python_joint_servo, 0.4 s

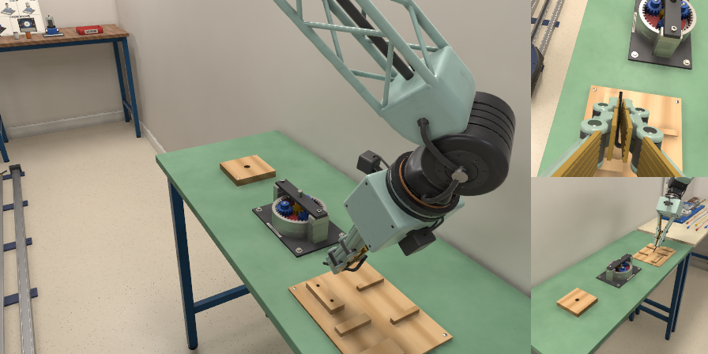R joints 44 53 81 27 69 38, 706 -463 101, 6 53 -85, 99 -12 0, 4. Torso joints 155. Base. Camera 256 -854 575, 52 71 -47, 80 -59 0
arm.servo_j([0.775, 0.933, 1.410, 0.468, 1.206, 0.660])
arm.gripper.move(0.004)
torso.move(0.155)
base.move(0.000, 0.000, 0.000)

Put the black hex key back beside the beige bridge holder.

arm.servo_j([0.903, 1.138, 1.132, 0.572, 1.554, 0.581])
arm.gripper.move(0.000)
